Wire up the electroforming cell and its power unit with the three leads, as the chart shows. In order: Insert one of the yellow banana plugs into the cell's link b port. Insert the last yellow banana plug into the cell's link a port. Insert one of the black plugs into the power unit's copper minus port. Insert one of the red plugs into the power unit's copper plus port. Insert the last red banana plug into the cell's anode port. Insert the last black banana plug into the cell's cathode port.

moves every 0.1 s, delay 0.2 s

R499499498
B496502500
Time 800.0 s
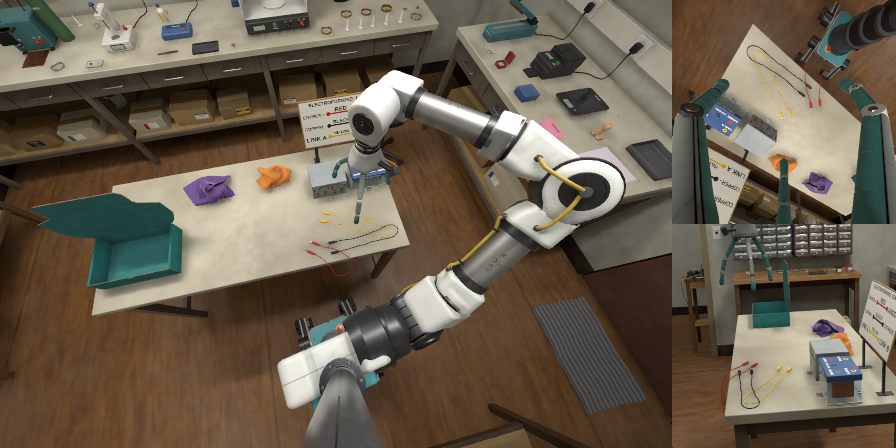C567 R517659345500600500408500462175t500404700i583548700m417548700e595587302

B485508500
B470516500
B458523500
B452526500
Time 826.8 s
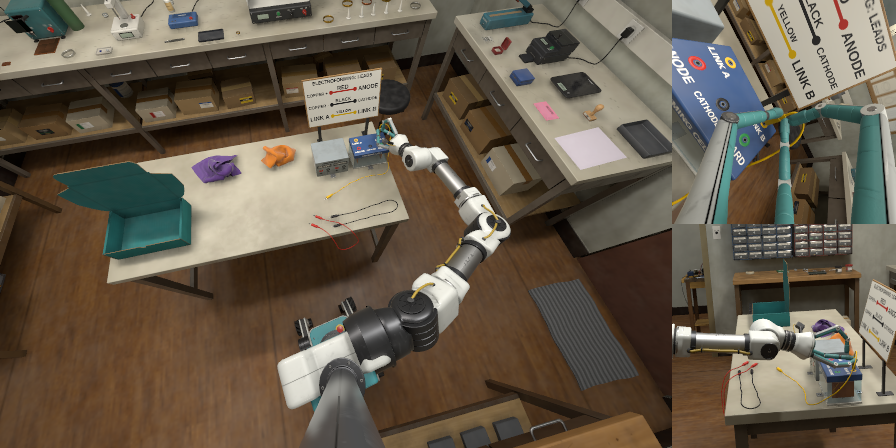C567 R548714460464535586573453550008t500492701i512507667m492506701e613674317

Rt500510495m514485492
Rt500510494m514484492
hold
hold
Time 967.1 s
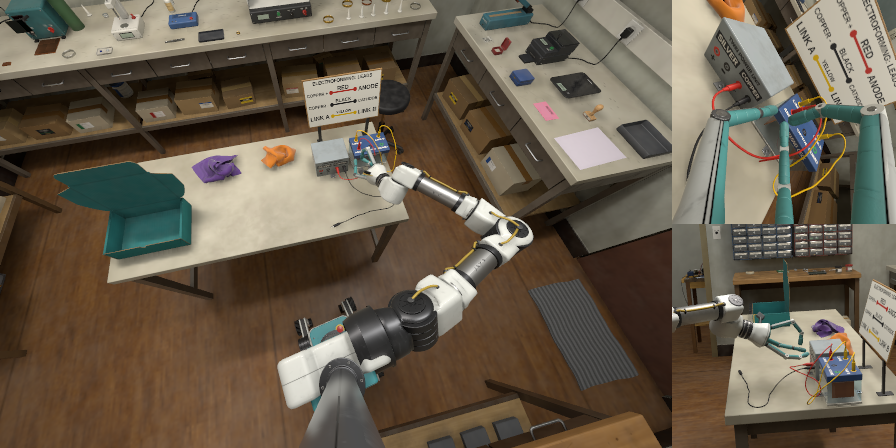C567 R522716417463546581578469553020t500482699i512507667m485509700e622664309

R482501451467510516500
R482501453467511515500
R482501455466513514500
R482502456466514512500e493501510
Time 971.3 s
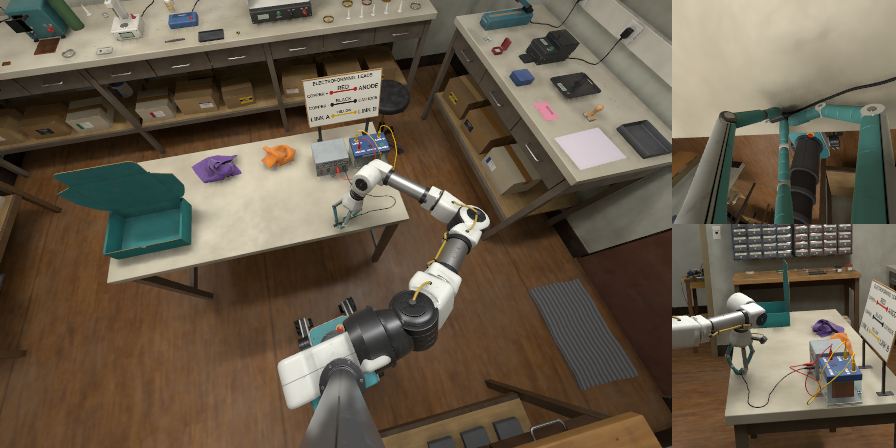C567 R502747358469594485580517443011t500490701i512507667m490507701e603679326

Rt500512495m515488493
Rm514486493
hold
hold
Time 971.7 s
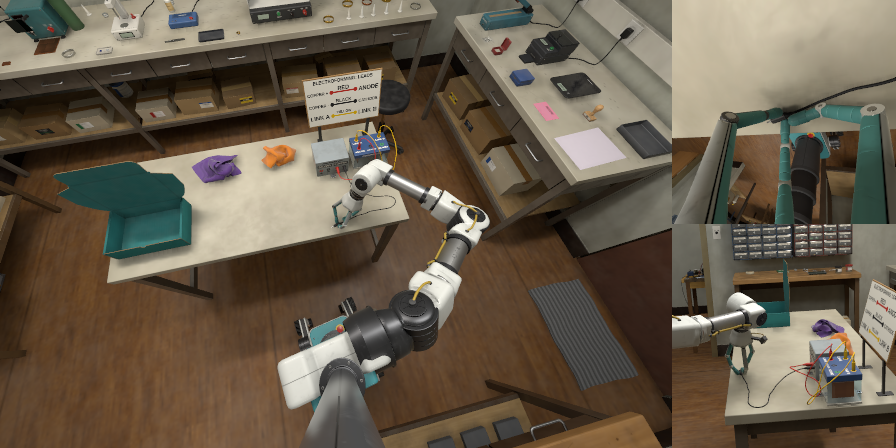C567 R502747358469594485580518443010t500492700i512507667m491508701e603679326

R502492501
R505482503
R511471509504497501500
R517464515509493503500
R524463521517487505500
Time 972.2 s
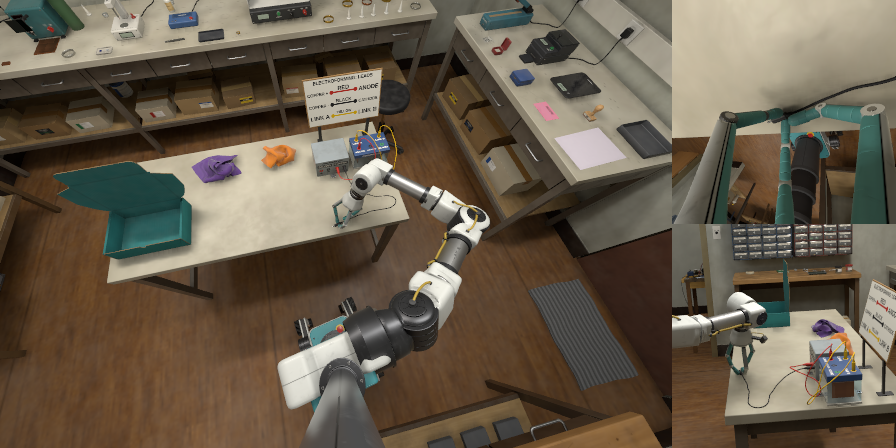C567 R503745359469594485580517443010t500492699i512507667m491508701e603677326

R529464525523482506500
R532467528528479506500
R533470529531477505500
R533474530533477504500
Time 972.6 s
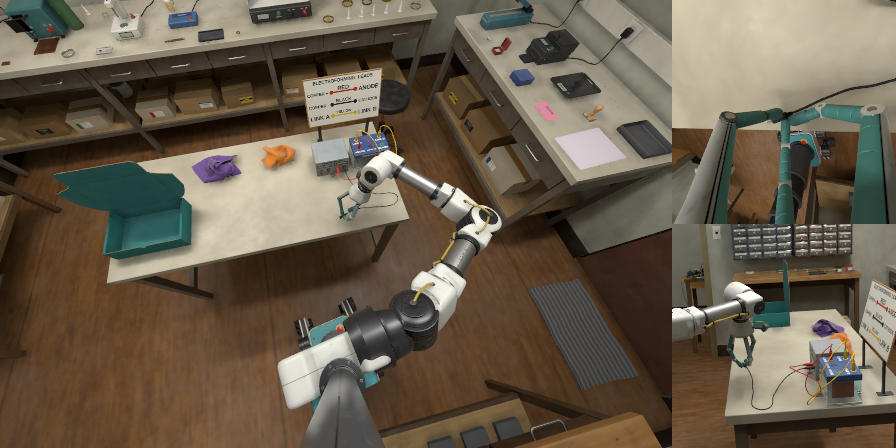C567 R510734366465594497586530458010t500492699i512507667m491508701e612671320

R532476530534477502500
R532477531534478500500
R532479532535478498500
R532480532535479497500
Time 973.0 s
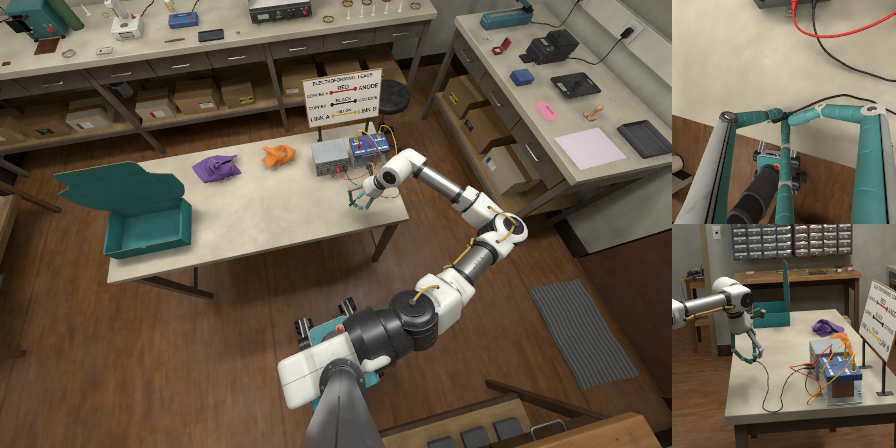C567 R519726378459589519590543493010t500492699i512507667m491508701e622663310

R532482532535479495500
R532483533536480493500
R531484534536482491500
R530486535537483489500
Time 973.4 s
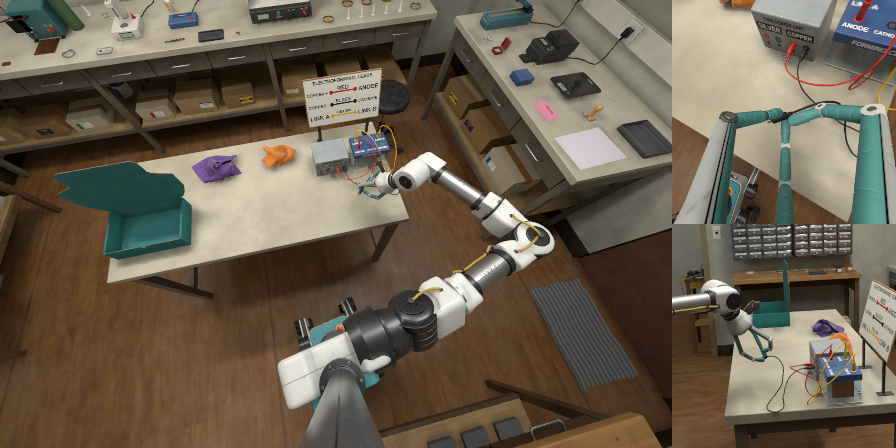C567 R529720390455579541589536528010t500492699i512507667m491508701e628655300

R529486535537485487500
R528487536537486486500
R527488537537487484500
R526490538536489483500
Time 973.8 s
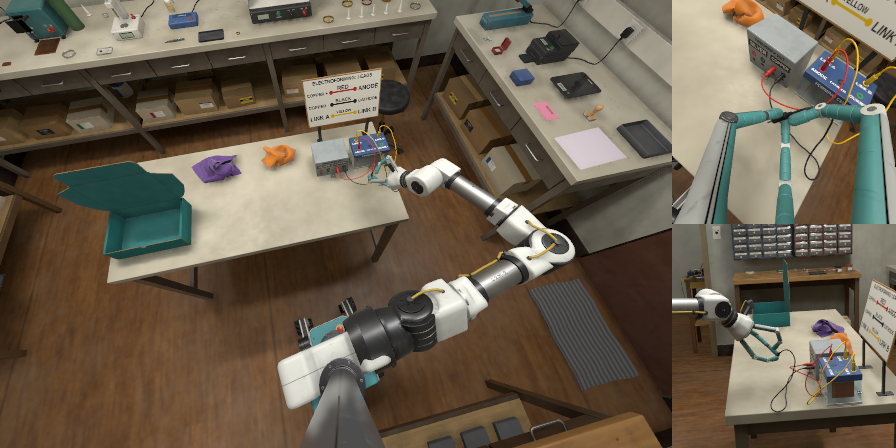C567 R537715401454567558585515551010t500492699i512507667m491508701e631651295

R524491539535491482500
R519492538532493483500
R514494536528494484500
R507495533520496489500
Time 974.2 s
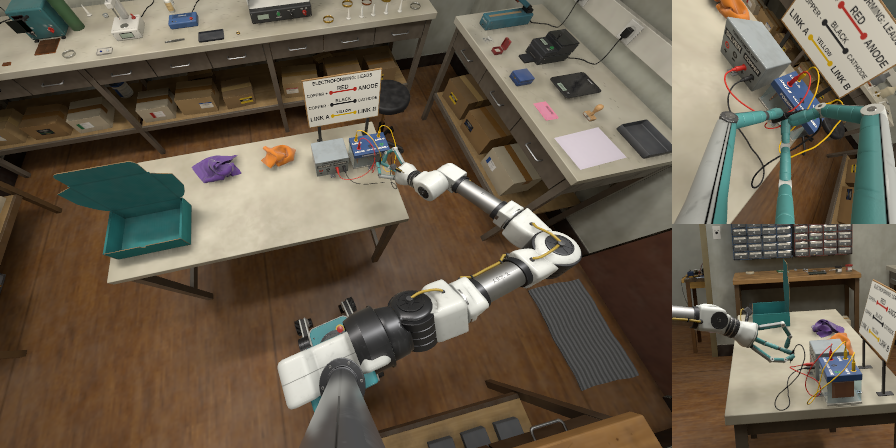C567 R547711416455546576576474560010t500492699i512507667m491508701e631650294

R501497530
R498499521505500497500
R497499512
hold
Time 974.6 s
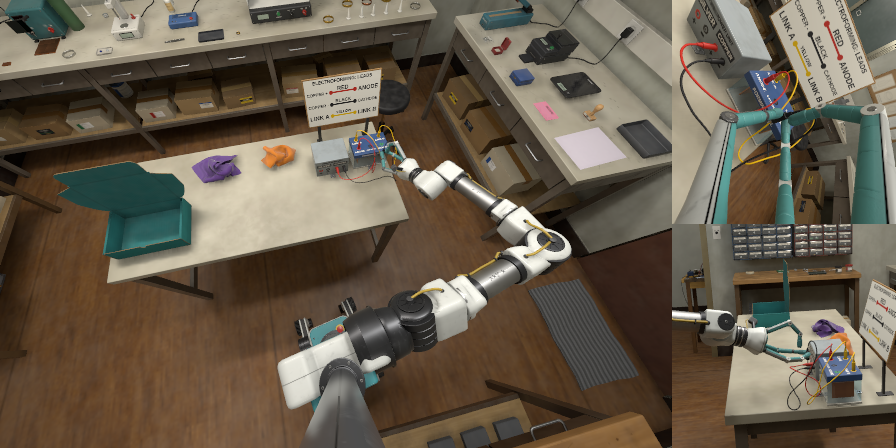C567 R549709427456535583569454556010t500492699i512507667m491508701e629655298

R498498499
hold
hold
R493499498
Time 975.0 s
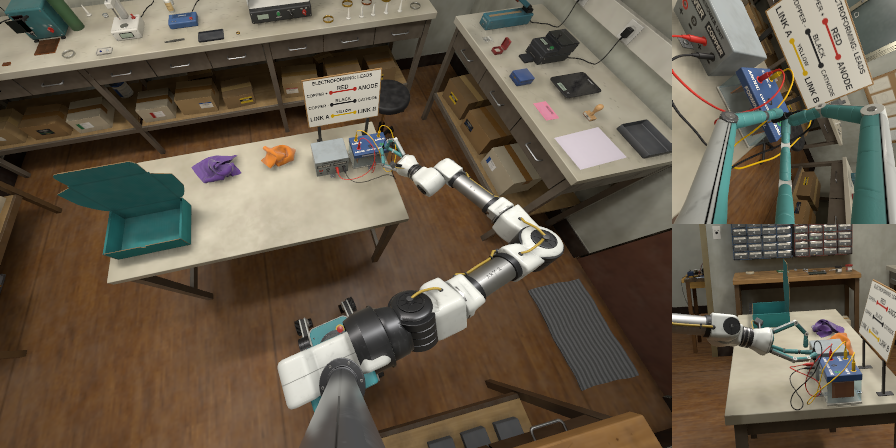C567 R549709430457534583569453555010t500492699i512507667m491508701e629656299

R489500501
R482501505
R479501510
R476502517e486514523
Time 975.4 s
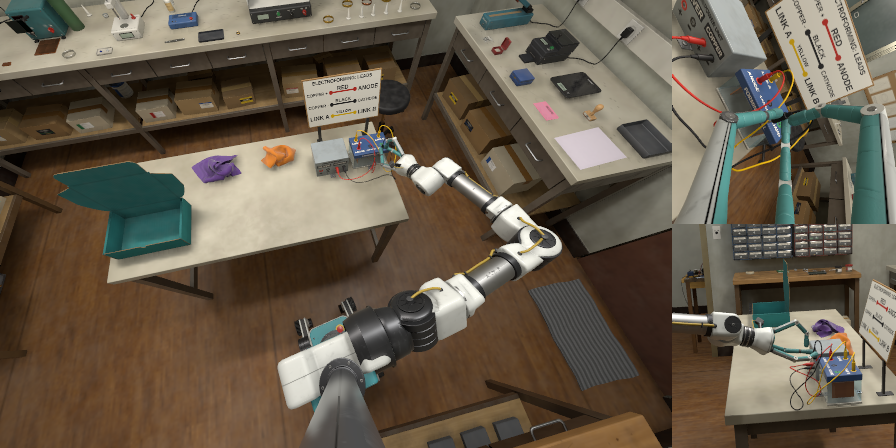C567 R547709431457534583569453555010t500492699i512507667m491508701e628657300

R476502523e484517524
R479502526e482516526
R483503526
R489502522
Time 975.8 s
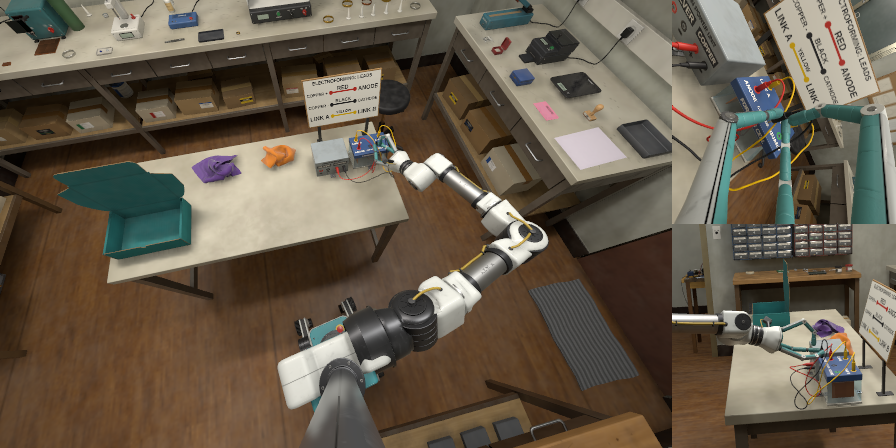C567 R541710437457534583569453555010t500492699i512507667m491508701e623662307

R492500517501500500500
R495499510
hold
hold
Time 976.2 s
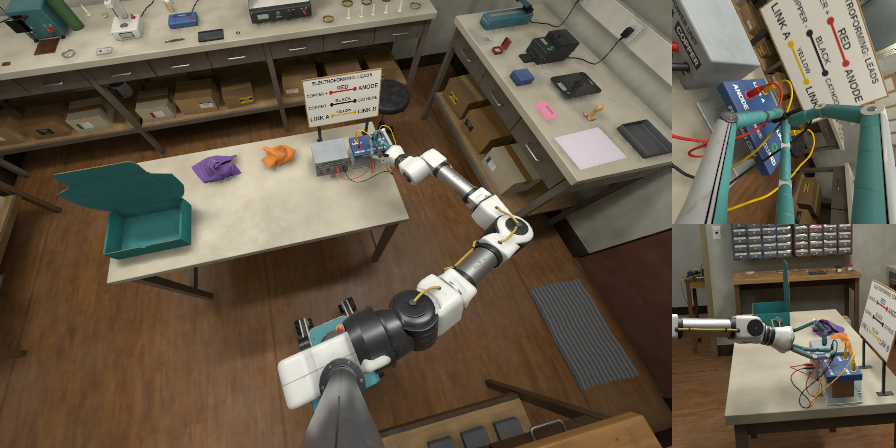C567 R538711444456534583569453555010t500492699i512507667m491508701e620665312

hold
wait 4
R496499495
R495499494
hold
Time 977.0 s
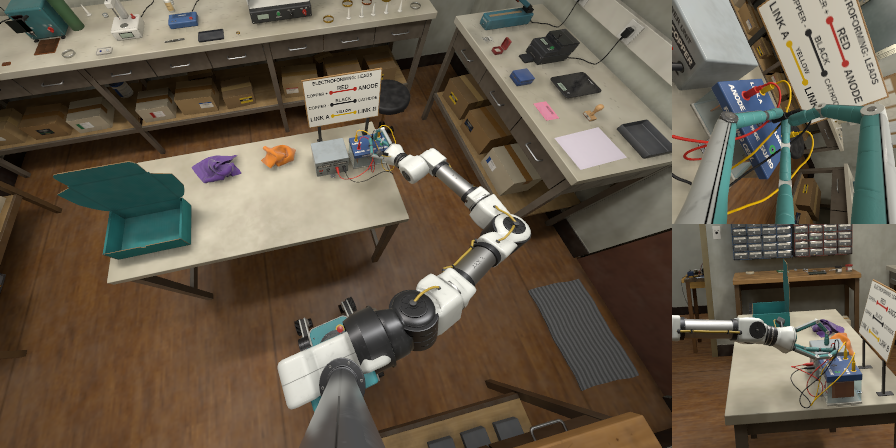C567 R538711445456534583569453555010t500492699i512507667m491508701e619665312

hold
hold
hold
R497502497499500500500
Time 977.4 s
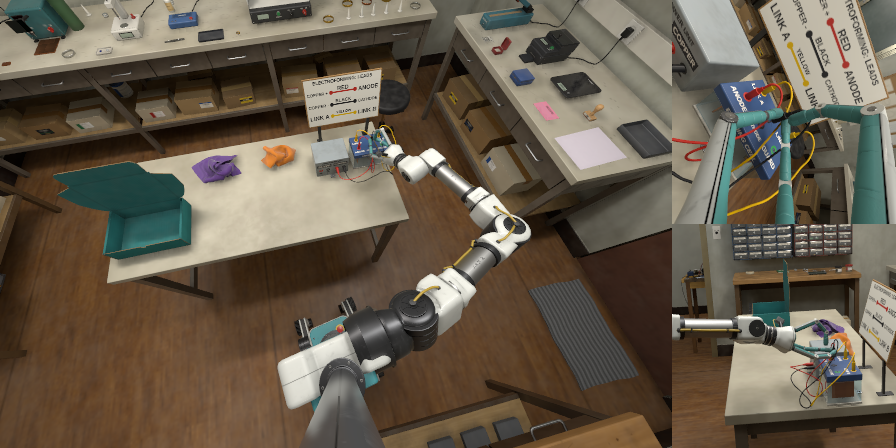C567 R538711444456534583569453555010t500492699i512507667m491508701e619665312

R497506498
R497509498
R497509498
R497508497
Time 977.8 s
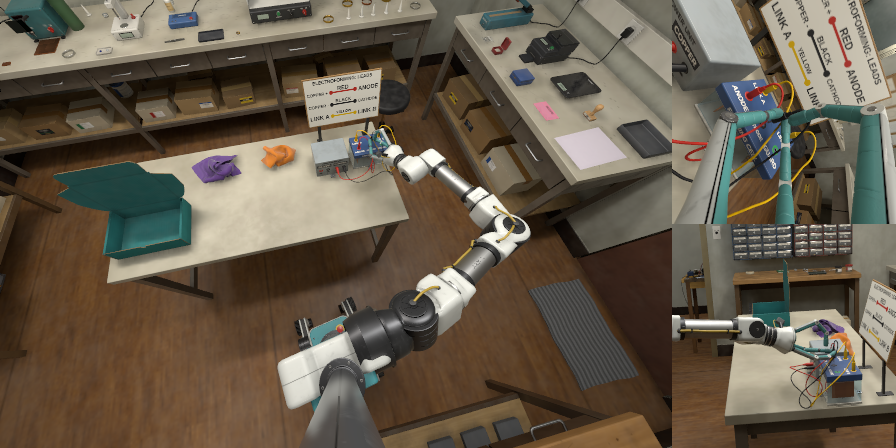C567 R538713444456535583569453556010t500492699i512507667m491508701e619666312

R497506497
R497505497
R498505497
hold
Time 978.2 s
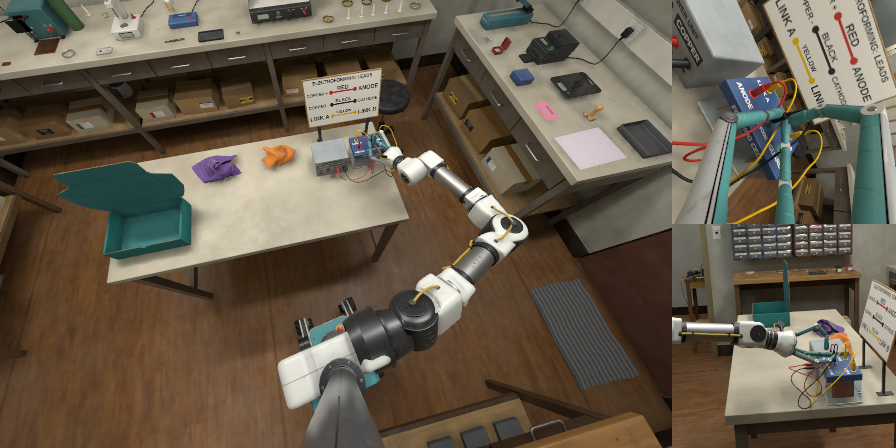C567 R538715444456535583569453556010t500492699i512507667m491508701e619667313

R498502497500500499500
R498502497
hold
hold
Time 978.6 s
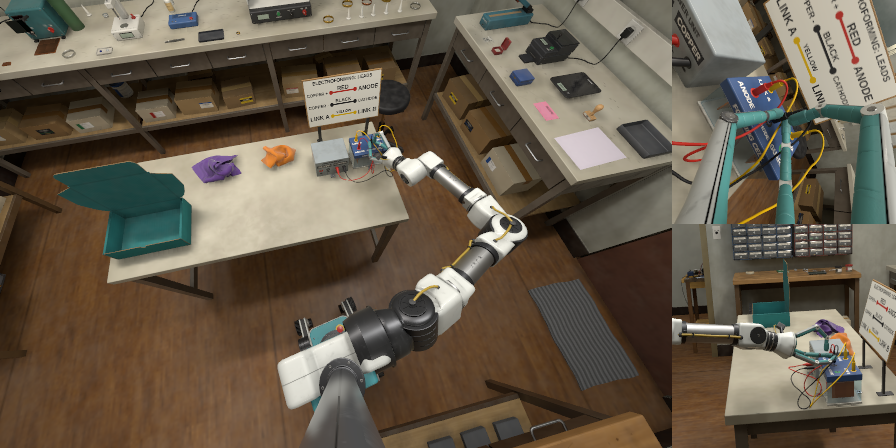C567 R538716445456534583569453556009t500492699i512507667m492509701e618667313

hold
hold
R499502497
hold
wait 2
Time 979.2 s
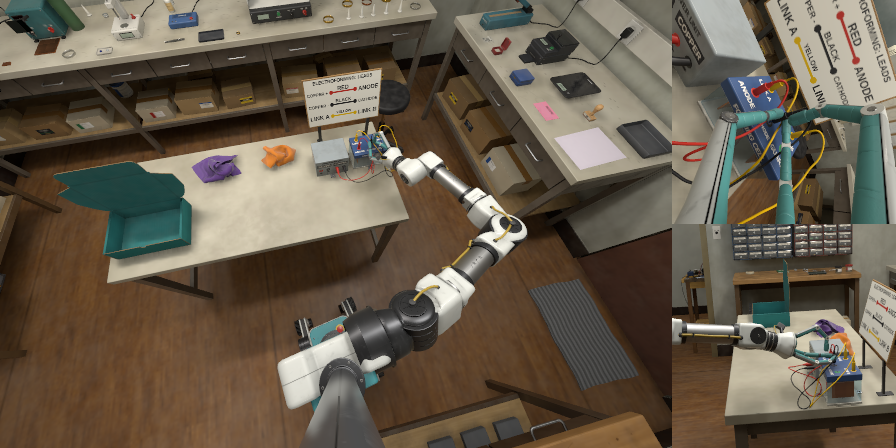C567 R538716445456534583569453556009t500493699i512507667m492509700e619667313

R498501499497501498500
R497501500494501497500
R497500501491500495500e494494509
R497500501490500495500
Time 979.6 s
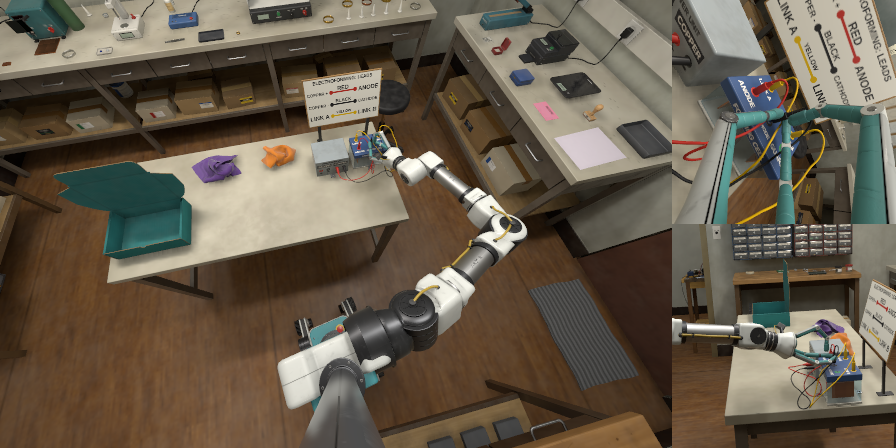C567 R538716445457536583569453556009t500493699i512507667m492509701e618667313

R497500500492500496500
hold
hold
hold
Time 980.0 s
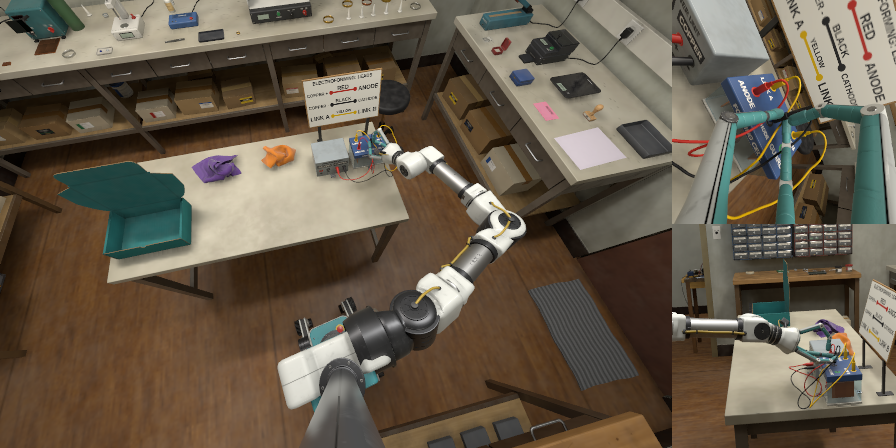C567 R537716446459545579567456560009t500493699i512507667m492509700e617665316

hold
hold
R500503497503500501500
R500504495506500502500
R501505494509500504500
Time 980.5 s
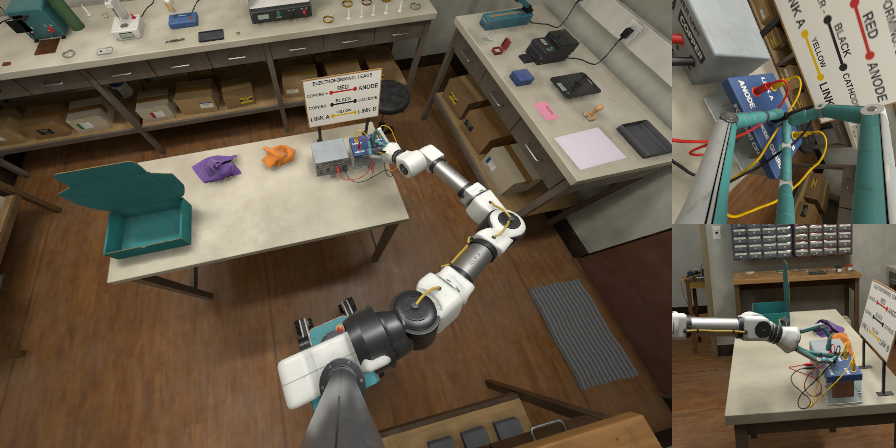C567 R537716446459545579567456560009t500493699i512507667m492509700e617665316

R501505493510500504500
R500506492510500505500
R500506493510500505500
R500505494
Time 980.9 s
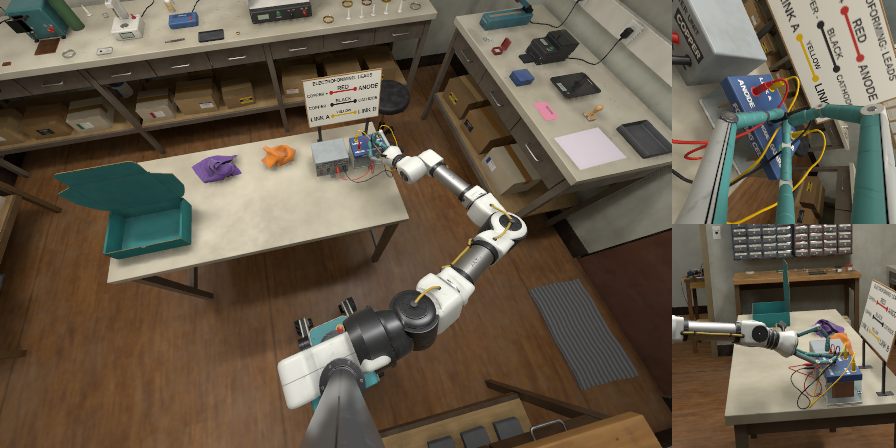C566 R538716445457536583568453556009t500493699i512507667m492509701e618666315

R500504495504500502500
hold
hold
hold
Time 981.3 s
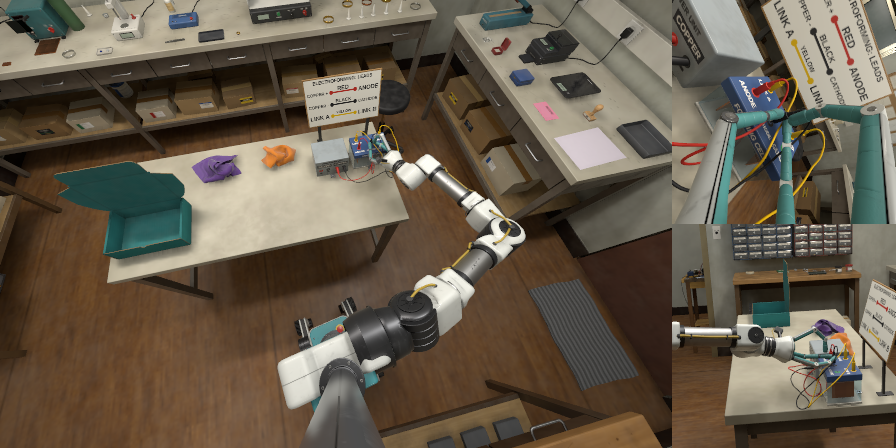C566 R538717444455528585570452553009t500493699i512507667m493510700e619671312

hold
hold
hold
hold
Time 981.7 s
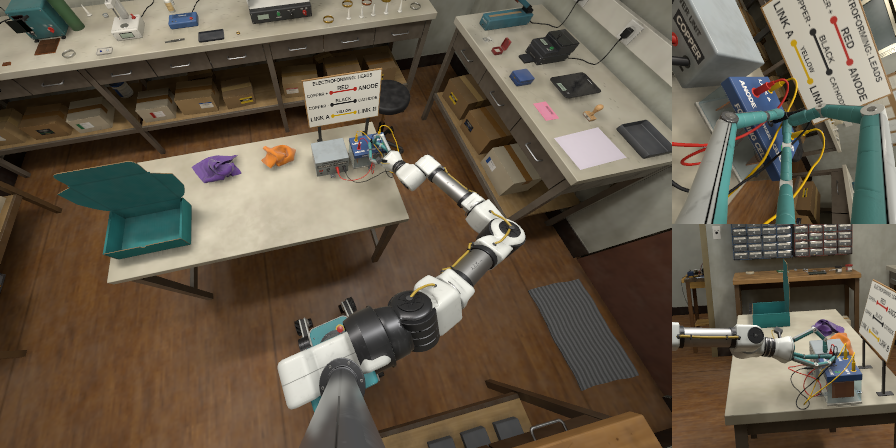C567 R538717444455528585570452553009t500493699i512507667m493510700e619671312

hold
hold
R499502498499500499500
R497501498497500498500
R498500500494500496500
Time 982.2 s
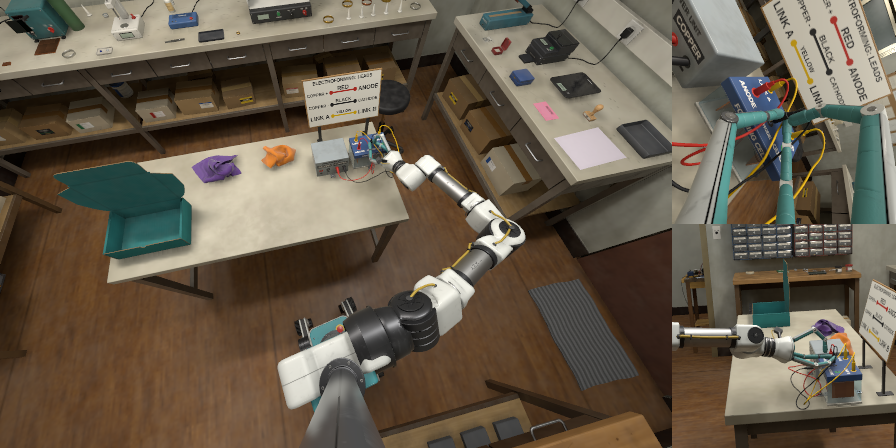C567 R538717444455528585570452553009t500493699i512507667m493510700e619671312

R498499501491501495500e496479510
R499499502489501494500
R498499502489500494500
R498499501489500494500
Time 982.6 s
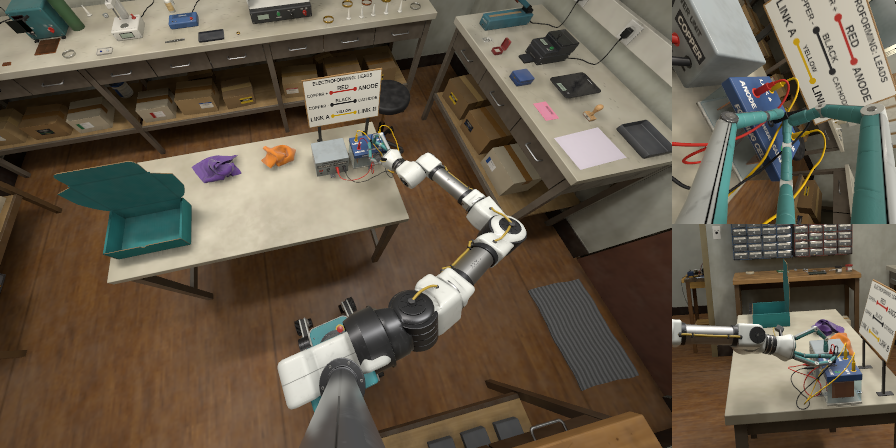C566 R538717445456534583569453555009t500493699i512507667m493510700e618666314

hold
R498500499495500497500
R498501498
hold
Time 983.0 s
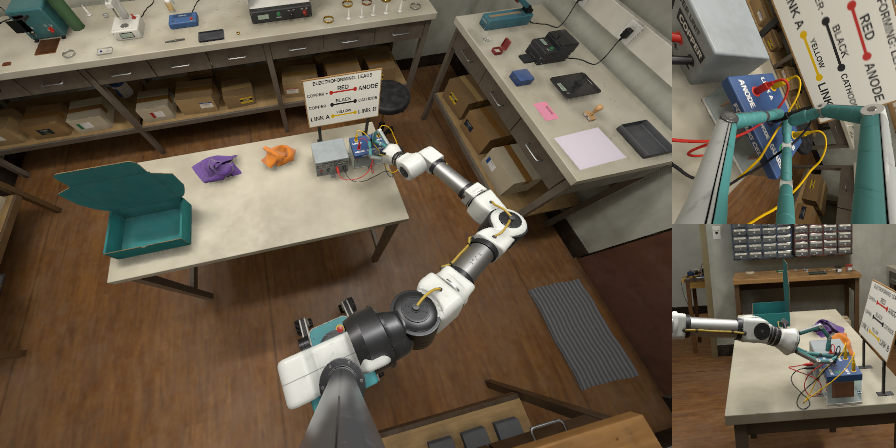C567 R538717446459544580567455560009t500493699i512507667m493510700e617663316

hold
hold
R500503497503500501500
R500504495506500503500
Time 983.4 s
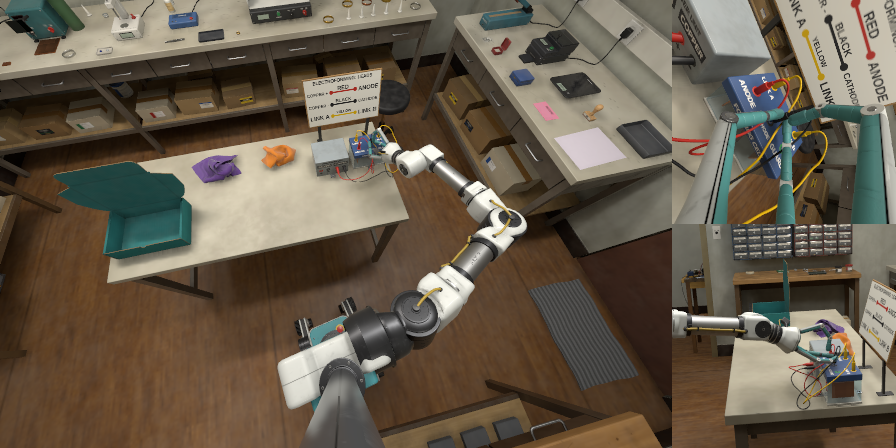C567 R537717446459546579566455560009t500493699i512507667m493510700e617663316

R501505494509500504500
R501506493510500505500
R500507492510500505500
R500506493509500505500
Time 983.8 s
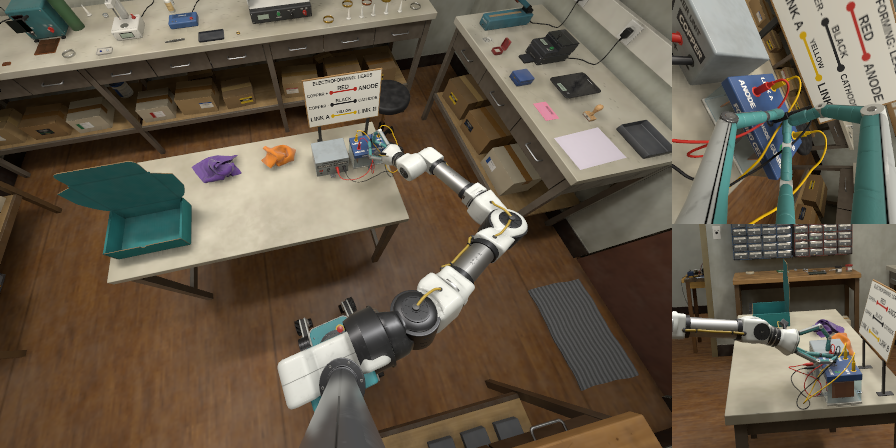C567 R538717445458541581567454558009t500493699i512507667m493510700e617664316

R500505494507500503500
hold
hold
hold
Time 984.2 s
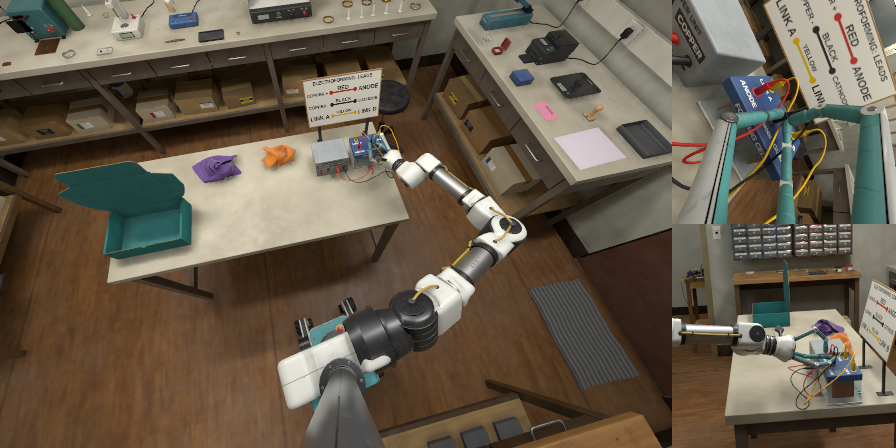C567 R538717444456529585570452553009t500493699i512507667m493510700e619670312

hold
hold
R499500498498500499500
R499500498496500498500e498484507
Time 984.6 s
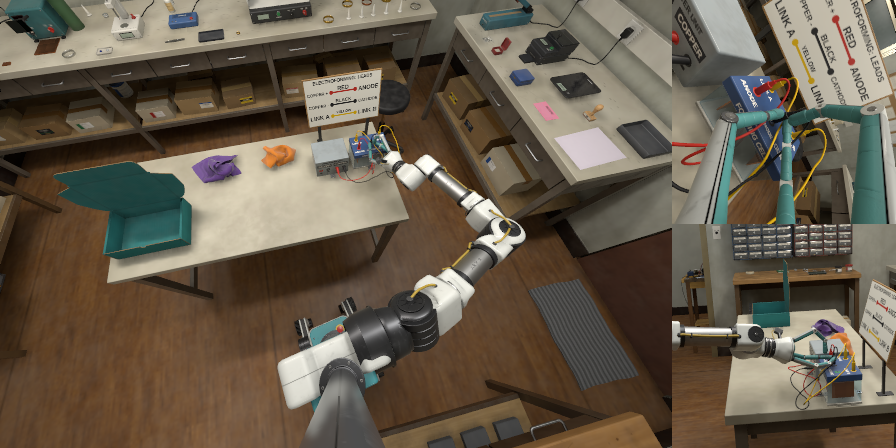C567 R538717444455528585570452553009t500493699i512507667m493510700e619670312

R499499499495500498500
R499499499495500497500
hold
hold
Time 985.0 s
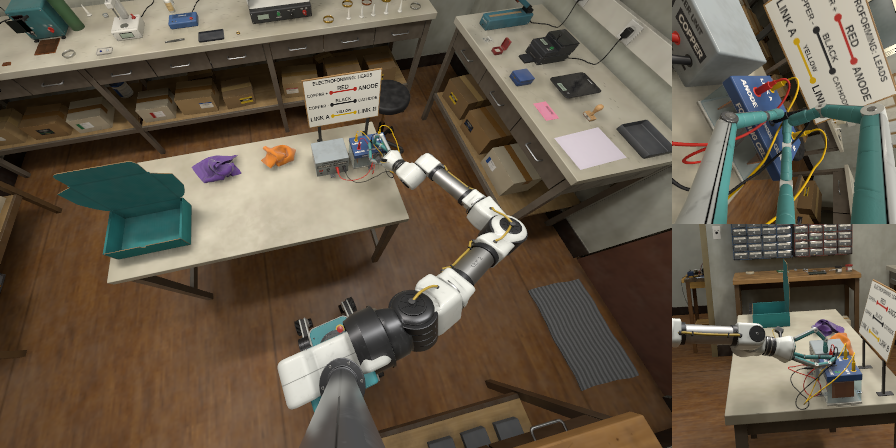C567 R538717444456532584569453555009t500493699i512507667m493510700e619666314

hold
hold
hold
hold
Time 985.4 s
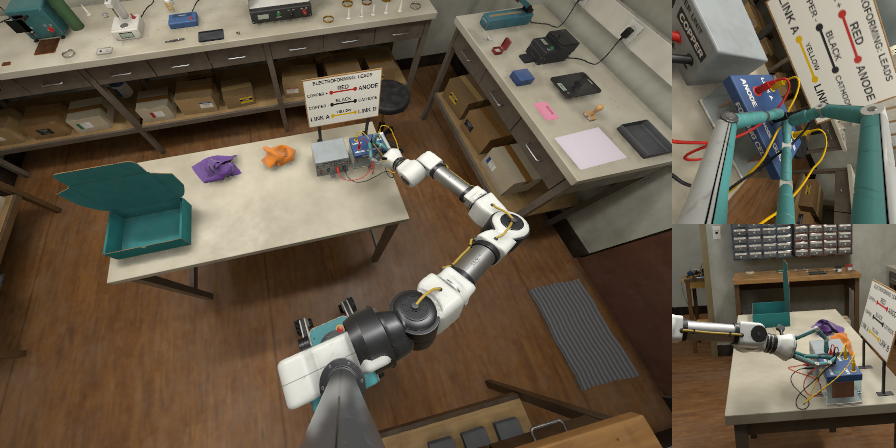C567 R538717444456534583568453556009t500493699i512507667m493510700e618664314

Rt500491500m496502500
Rt500492499m495503500
Rt500493498m493504500
Rt500496500m496502501
R497498497t500499501m499498500
